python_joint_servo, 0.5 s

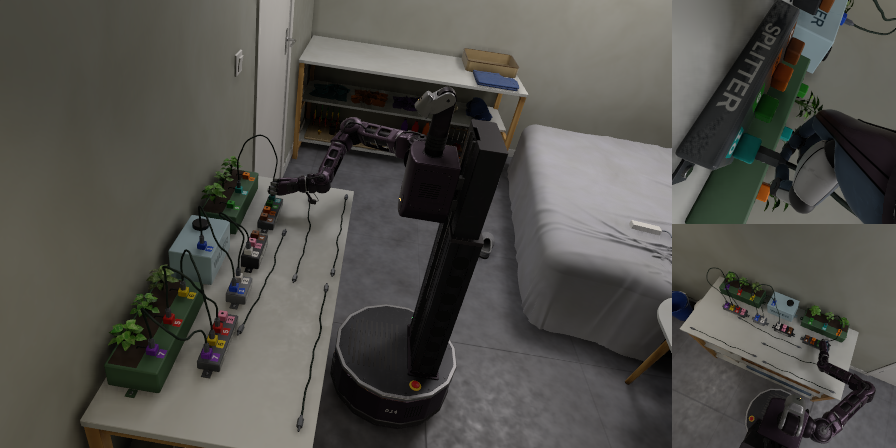R joints 83 38 -118 109 -18 -65 43, 600 -113 78, 84 -45 -31, 50 86 12, 0, tips 13 29 90, 16 42 91, 5 38 53, -9 36 47, -18 35 43. Torso joints 577. Base. Camera 281 1501 1075, 3 -82 -57, -99 -11 12
arm.servo_j([1.455, 0.670, -2.052, 1.902, -0.318, -1.132, 0.745])
arm.gripper.move(0.000)
arm.move_thumb(0.013, 0.029, 0.090)
arm.move_index(0.016, 0.042, 0.091)
arm.move_middle(0.005, 0.038, 0.053)
arm.move_ring(-0.009, 0.036, 0.047)
arm.move_little(-0.018, 0.035, 0.043)
torso.move(0.577)
base.move(0.000, 0.000, 0.000)

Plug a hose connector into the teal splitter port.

arm.servo_j([1.462, 0.665, -2.057, 1.906, -0.311, -1.138, 0.741])
arm.move_thumb(0.014, 0.025, 0.090)
arm.move_index(0.015, 0.053, 0.090)
arm.move_middle(0.005, 0.037, 0.061)
arm.move_ring(-0.009, 0.035, 0.051)
arm.move_little(-0.017, 0.034, 0.047)
torso.move(0.578)
